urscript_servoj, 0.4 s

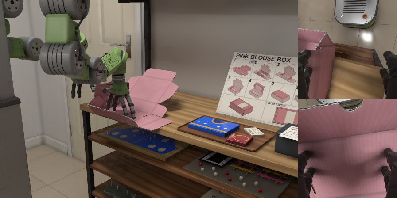R joints -27 -14 69 41 39 -117 -16, 459 -6 794, 1 0 -100, 14 99 0, 126, tips 18 -74 146, 18 75 146, -18 74 146, -18 -74 147. L joints 12 -24 93 27 74 -142 -39, 431 197 863, -18 -35 -92, -11 94 -34, 126, tips 19 75 147, 18 -74 147, -18 -77 145, -18 74 146. Torso joints 695. Base. Camera -516 -1045 1266, 72 64 -28, 66 -75 -1
servoj([-0.4706, -0.2465, 1.2053, 0.7100, 0.6782, -2.0426, -0.2722]) # right
rq_move(0) # right
set_thumb([0.018, -0.074, 0.146]) # right
set_index([0.018, 0.075, 0.146]) # right
set_middle([-0.018, 0.074, 0.146]) # right
set_ring([-0.018, -0.074, 0.147]) # right
servoj([0.2179, -0.4223, 1.6199, 0.4687, 1.2956, -2.4774, -0.6741]) # left
rq_move(0) # left
set_thumb([0.019, 0.075, 0.147]) # left
set_index([0.018, -0.074, 0.147]) # left
set_middle([-0.018, -0.077, 0.145]) # left
set_ring([-0.018, 0.074, 0.146]) # left
set_torso([0.695])
set_base([0.000, 0.000, 0.0000])

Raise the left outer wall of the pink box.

servoj([-0.4691, -0.2438, 1.1866, 0.7057, 0.6691, -2.0254, -0.2832]) # right
rq_move(17) # right
set_thumb([0.018, -0.068, 0.149]) # right
set_index([0.018, 0.070, 0.148]) # right
set_middle([-0.018, 0.073, 0.148]) # right
set_ring([-0.018, -0.070, 0.148]) # right
servoj([0.3509, -0.2315, 1.4779, 0.4228, 1.2373, -2.4958, -0.7817]) # left
set_thumb([0.019, 0.074, 0.147]) # left
set_index([0.018, -0.075, 0.147]) # left
set_middle([-0.018, -0.076, 0.146]) # left
set_torso([0.694])
